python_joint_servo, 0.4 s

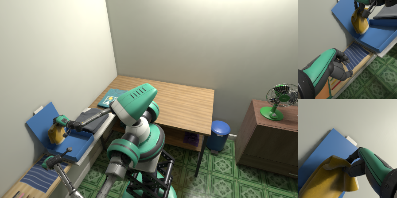R joints 86 7 -85 71 -15 -66 91, 731 60 250, 82 -4 -58, 58 -2 82, 5, tips 17 35 125, 22 54 127, 8 55 128, -12 45 121, -28 49 109. L joints -18 81 43 121 84 -67 11, 464 356 230, 8 -3 -100, -96 26 -8, 26, tips 15 -26 125, 21 -68 125, 4 -67 125, -13 -68 122, -28 -70 109. Torso joints 229. Base. Camera -322 727 1238, 28 -74 -61, -94 -33 -3
right.servo_j([1.501, 0.118, -1.479, 1.232, -0.260, -1.149, 1.593])
right.gripper.move(0.005)
right.move_thumb(0.017, 0.035, 0.125)
right.move_index(0.022, 0.054, 0.127)
right.move_middle(0.008, 0.055, 0.128)
right.move_ring(-0.012, 0.045, 0.121)
right.move_little(-0.028, 0.049, 0.109)
left.servo_j([-0.317, 1.416, 0.750, 2.110, 1.466, -1.170, 0.194])
left.gripper.move(0.026)
left.move_thumb(0.015, -0.026, 0.125)
left.move_index(0.021, -0.068, 0.125)
left.move_middle(0.004, -0.067, 0.125)
left.move_ring(-0.013, -0.068, 0.122)
left.move_little(-0.028, -0.070, 0.109)
torso.move(0.229)
base.move(0.000, 0.000, 0.000)

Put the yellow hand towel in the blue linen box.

right.servo_j([1.477, 0.102, -1.515, 1.186, -0.297, -1.129, 1.652])
right.gripper.move(0.000)
right.move_thumb(0.020, 0.074, 0.106)
right.move_index(0.019, 0.030, 0.116)
right.move_middle(0.005, 0.040, 0.121)
right.move_ring(-0.012, 0.043, 0.119)
left.servo_j([-0.318, 1.416, 0.749, 2.110, 1.465, -1.169, 0.194])
